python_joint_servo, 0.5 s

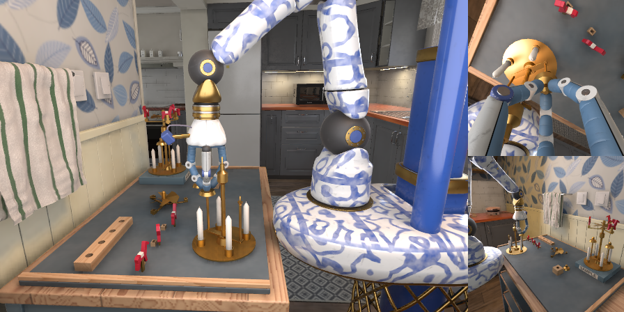R joints -6 4 5 127 -1 47 97, 389 62 973, 3 0 -100, 8 -100 0, 9, tips 0 -12 146, 10 6 146, -11 7 146. Torso joints 517. Camera 321 668 1191, 1 -97 -25, -100 -1 -1
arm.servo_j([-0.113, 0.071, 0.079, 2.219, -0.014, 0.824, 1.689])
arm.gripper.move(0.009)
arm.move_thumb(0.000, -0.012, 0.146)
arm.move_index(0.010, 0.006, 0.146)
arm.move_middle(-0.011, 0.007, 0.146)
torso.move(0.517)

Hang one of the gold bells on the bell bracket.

arm.servo_j([-0.107, 0.039, 0.075, 2.191, -0.009, 0.884, 1.676])
arm.gripper.move(0.031)
arm.move_thumb(0.000, -0.023, 0.146)
arm.move_index(0.021, 0.012, 0.146)
arm.move_middle(-0.021, 0.012, 0.146)
